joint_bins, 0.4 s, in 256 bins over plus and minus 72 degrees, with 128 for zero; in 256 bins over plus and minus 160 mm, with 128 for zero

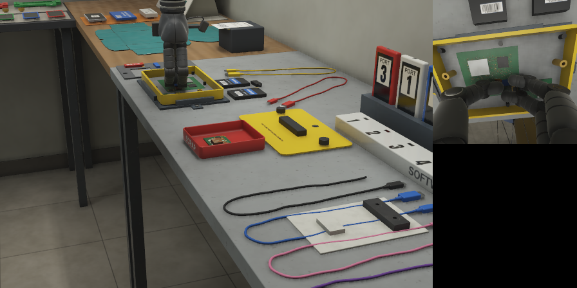R joints -20 133 6 124 -52 23 -72, 577 -488 868, -1 0 -100, -82 -57 1, 1, tips 0 -14 159, 15 15 161, -15 4 156. Torso joints 499. Base. Camera -637 -1195 1278, 83 41 -37, 44 -90 -1

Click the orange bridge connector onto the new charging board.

130 128 127 129 127 129 128 0 128 129 128 128 127 128 128 127 128 128 128 128 128
